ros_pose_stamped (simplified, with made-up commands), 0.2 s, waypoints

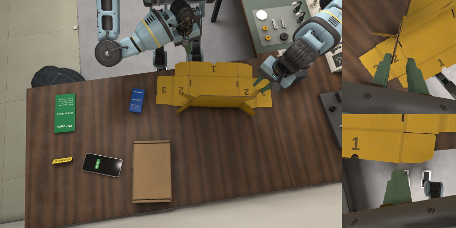R 274 17 84, 23 18 -96, 20 -97 -13, 0. L 507 255 200, 7 -20 -98, -73 -67 9, 27. Base. Camera 810 -111 1008, -26 3 -96, 8 100 1
right_pose: {position: {x: 0.2745, y: 0.0169, z: 0.0843}, orientation: {x: -0.985, y: -0.091, z: -0.125, w: 0.078}}
right_gripper: {position: 0.0000}
left_pose: {position: {x: 0.5067, y: 0.2551, z: 0.2002}, orientation: {x: 0.912, y: -0.396, z: 0.073, w: 0.080}}
left_gripper: {position: 0.0265}
base: {forward: 0.0000, left: 0.0000, turn_left: 0.000}

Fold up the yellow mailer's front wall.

right_pose: {position: {x: 0.2745, y: 0.0169, z: 0.0841}, orientation: {x: -0.985, y: -0.091, z: -0.124, w: 0.078}}
left_pose: {position: {x: 0.4858, y: 0.2581, z: 0.2096}, orientation: {x: 0.936, y: -0.329, z: 0.088, w: 0.090}}
left_gripper: {position: 0.0135}
